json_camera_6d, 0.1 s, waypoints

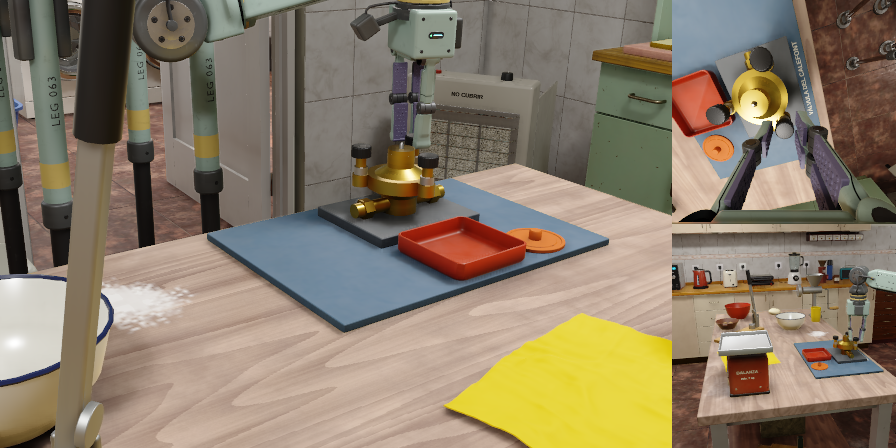R 97 -116 1022, -2 93 36, -32 -35 88, 28. Camera 371, 2 -93 -36
{"arm": {"position": [0.097, -0.116, 1.022], "rotation": [-0.948, 0.093, -0.304, -0.317, -0.348, 0.882], "gripper": 0.028}}

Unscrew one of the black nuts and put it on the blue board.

{"arm": {"position": [0.098, -0.116, 1.022], "rotation": [-0.924, -0.158, 0.348, 0.381, -0.326, 0.865], "gripper": 0.028}}
